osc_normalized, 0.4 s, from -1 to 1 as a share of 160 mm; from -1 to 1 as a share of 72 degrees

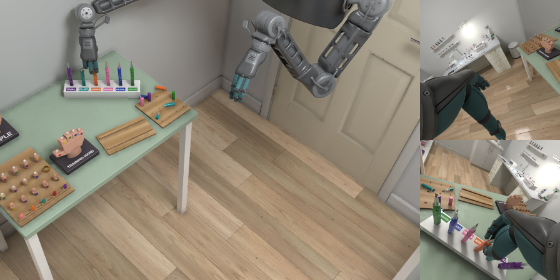R 470 -646 891, -8 -6 -100, 78 62 -10, 15, tips 15 31 124, 23 62 125, 6 62 125, -10 40 66. L 460 -3 1138, 0 0 -100, -100 0 0, 96, tips 15 12 123, 21 -106 124, 4 -106 125, -13 -107 122. Base. Camera 1612 474 2301, -58 -29 -76, -52 85 7

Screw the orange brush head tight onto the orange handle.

[0.001, -0.004, -0.001, -0.002, -0.002, -0.002, 0.86, -0.001, 0.025, 0.000, 0.001, -0.032, 0.000, 0.000, -0.032, 0.000, 0.000, 0.000, 0.000, 0.000, 0.000, 0.000, 0.000, 0.000, 0.000, -1.00, 0.000, 0.000, 0.000, 0.000, 0.000, 0.000, 0.000, 0.000, 0.000, 0.000, 0.000, 0.000, 0.000, 0.000, 0.000]
